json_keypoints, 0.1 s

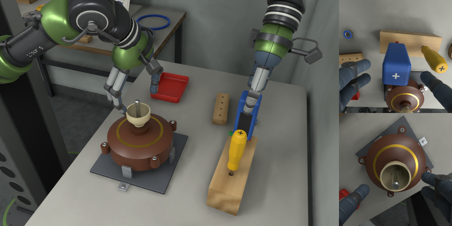R 418 -95 196, 0 0 -100, -50 -86 0, 75, tips 0 -47 146, 12 45 147, -12 45 147. L 662 -53 233, -10 1 -99, -8 -100 0, 72, tips 0 46 146, 12 -44 147, -12 -44 147. Base. Camera 652 -562 597, -24 71 -66, 95 32 0
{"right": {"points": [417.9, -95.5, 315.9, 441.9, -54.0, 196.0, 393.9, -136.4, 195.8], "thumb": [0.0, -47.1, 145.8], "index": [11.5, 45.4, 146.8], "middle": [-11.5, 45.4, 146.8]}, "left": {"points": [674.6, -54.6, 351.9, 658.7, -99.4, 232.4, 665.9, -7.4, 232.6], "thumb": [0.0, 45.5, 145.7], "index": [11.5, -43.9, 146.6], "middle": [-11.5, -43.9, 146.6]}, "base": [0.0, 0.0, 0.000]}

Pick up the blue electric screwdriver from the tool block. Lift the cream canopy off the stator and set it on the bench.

{"right": {"points": [417.7, -95.4, 290.1, 442.1, -53.9, 170.2, 393.2, -136.2, 170.0], "thumb": [0.0, -47.3, 145.8], "index": [11.5, 45.8, 146.8], "middle": [-11.5, 45.8, 146.8]}, "left": {"points": [674.7, -55.1, 314.9, 659.0, -95.7, 195.5, 665.7, -12.0, 195.7], "thumb": [0.0, 40.6, 145.7], "index": [11.5, -38.9, 146.6], "middle": [-11.5, -38.9, 146.6]}}
